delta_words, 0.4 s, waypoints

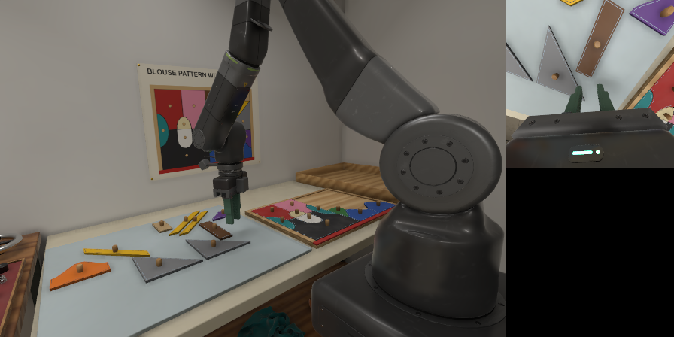R -65 260 680, 0 100 0, 40 0 92, 28. Base. Camera 1128, -1 18 98, 100 4 0

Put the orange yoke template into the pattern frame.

R left 142 near 64 ccw 17
